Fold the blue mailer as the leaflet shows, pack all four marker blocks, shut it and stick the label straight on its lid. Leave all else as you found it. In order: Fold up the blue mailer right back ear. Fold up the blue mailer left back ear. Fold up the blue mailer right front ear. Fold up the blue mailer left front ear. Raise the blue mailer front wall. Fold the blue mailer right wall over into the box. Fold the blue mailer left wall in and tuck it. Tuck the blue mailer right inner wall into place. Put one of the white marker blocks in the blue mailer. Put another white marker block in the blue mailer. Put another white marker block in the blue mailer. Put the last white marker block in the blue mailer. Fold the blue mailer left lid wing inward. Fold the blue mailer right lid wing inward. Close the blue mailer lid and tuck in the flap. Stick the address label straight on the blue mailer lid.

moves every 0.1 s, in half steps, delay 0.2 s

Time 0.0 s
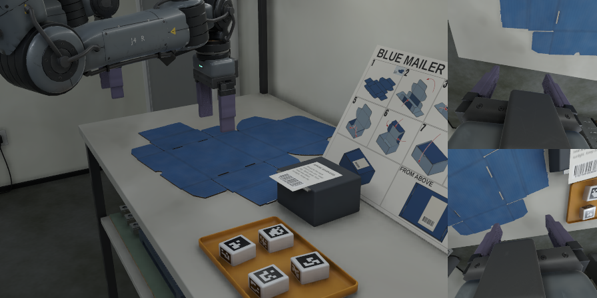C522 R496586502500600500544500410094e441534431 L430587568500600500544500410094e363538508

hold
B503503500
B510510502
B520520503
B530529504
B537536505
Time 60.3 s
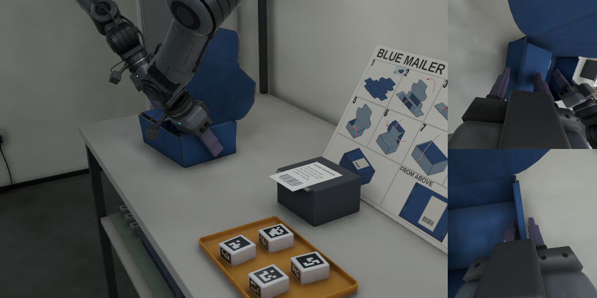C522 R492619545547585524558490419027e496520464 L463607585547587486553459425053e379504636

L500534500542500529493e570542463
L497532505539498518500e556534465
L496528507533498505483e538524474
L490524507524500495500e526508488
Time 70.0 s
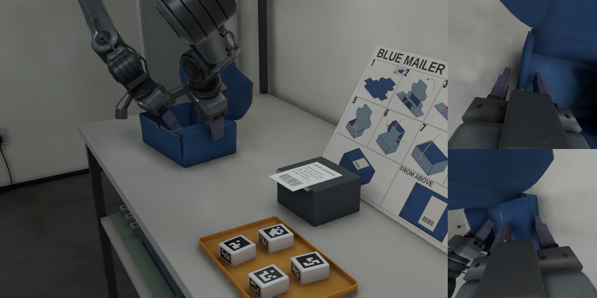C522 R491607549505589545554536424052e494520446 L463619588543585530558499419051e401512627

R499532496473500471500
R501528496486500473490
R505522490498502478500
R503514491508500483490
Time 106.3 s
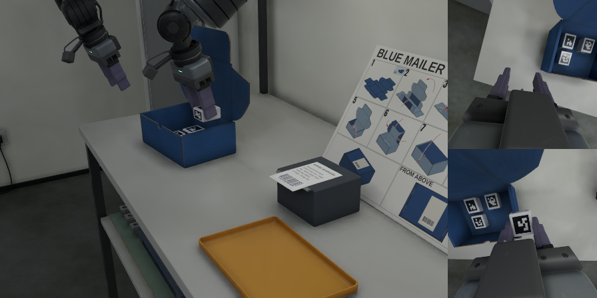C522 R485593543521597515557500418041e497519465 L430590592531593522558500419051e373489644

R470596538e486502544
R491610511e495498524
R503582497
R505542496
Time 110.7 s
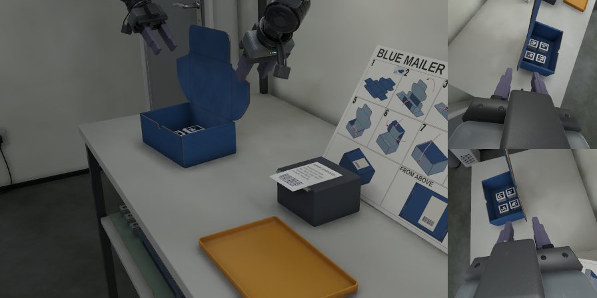C522 R516569540462571559585500553042e521479438 L463570613544571445421500438043e377469651

L494502495
hold
hold
Re494514493
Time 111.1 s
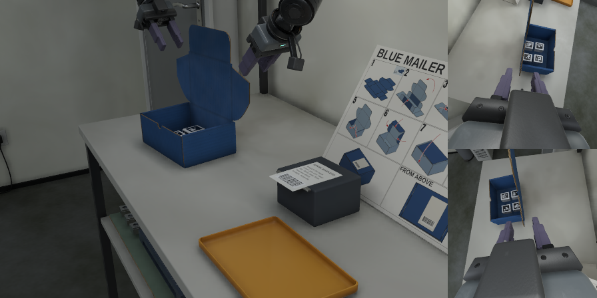C522 R516569541459571558581500558042e522479440 L464569613541571442418500443043e377469651

Re489528491
Re487532491
Re485530492
Re486528494
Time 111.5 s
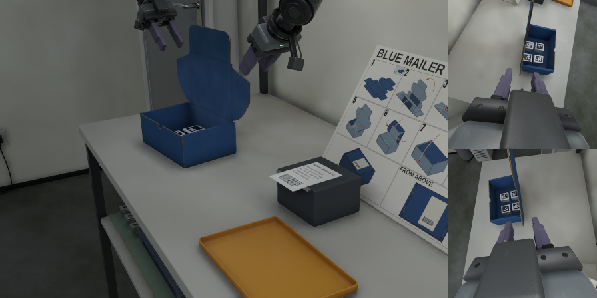C522 R516569541459571558582500558042e520484438 L464569613541571442418500442043e377469651

hold
hold
R500500500
hold
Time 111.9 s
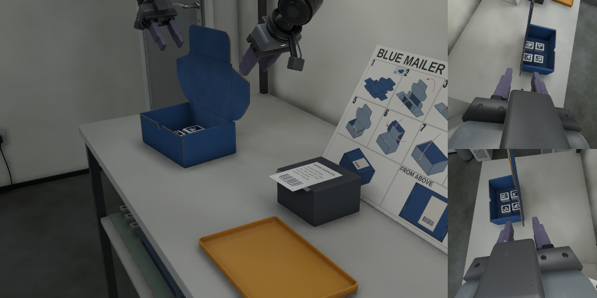C522 R516569541459571558582500558042e518488437 L464569613541571442418500442043e377469651

hold
R489516512 L509516487
R480532523 L517532472
R474538526 L519538467e537520497
R475536528 L519536467
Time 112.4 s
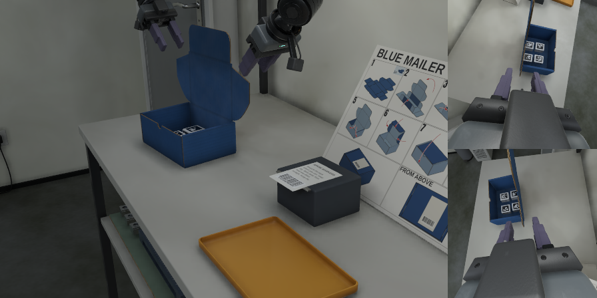C522 R514571543459571558582500558042e518490440 L466571611541571442418500442043e380471651

R475536528 L522536468
R476534526499500498460 L518536470500500500460
R487520514499500498460 L511520480500500500460
R495506506500500500460 L503506495500500500460
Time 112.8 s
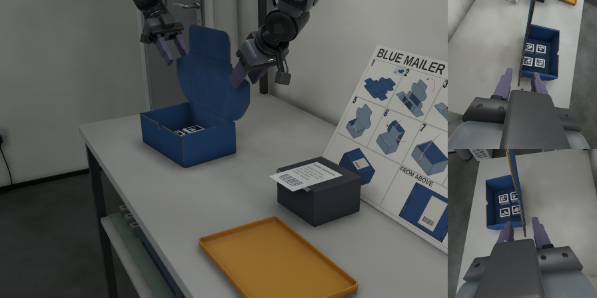C522 R509579549459571558582500558042e516495446 L470580604541571442418500443043e388476650

L501500502500500500463
R500500500500500500469
hold
hold
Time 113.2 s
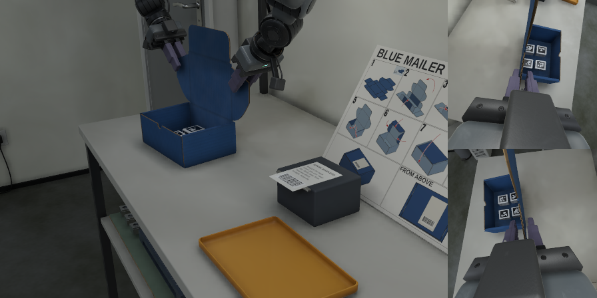C522 R508581550459571558581500558010e516496447 L471581602541571442418500443007e389477650

hold
R500500500500504500500 L498500501500496500500
R495500497500524500500 L494500495500476500500
R489500493500546500500 L491500492500454500500
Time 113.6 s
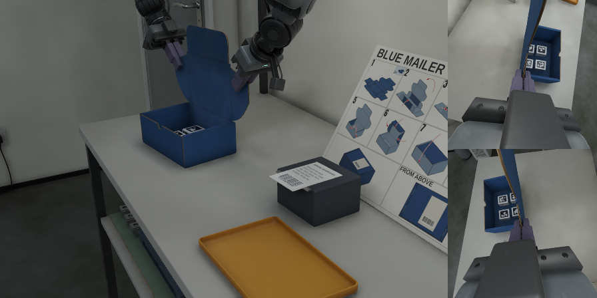C522 R508581550459571558582500558006e516496446 L471581602541571442418500442007e388477650

R483500491500556500500 L485500486500444500500
R484500494500558500500 L490500486500442500500
R487500498502558499500 L494500487500442500500e473514493
R485500500502556499500 L496500487499442498500e485520492
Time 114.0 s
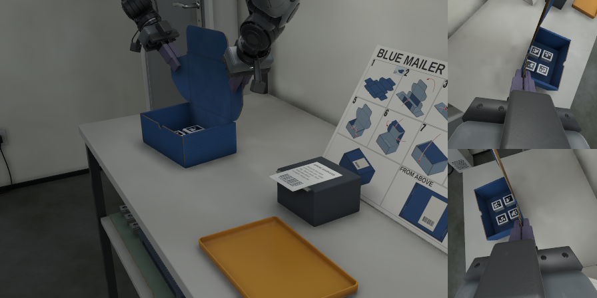C522 R505581549481571567596500527006e508501432 L469581600558571459442500418007e377479649

R484500501500556500500 L495500485499442498500e495530489
R485500505502556499500 L497500484500444500500
R485500506502556499500 L501500483500444500500
R486500508502558499500e460550520 L503500482499444498500
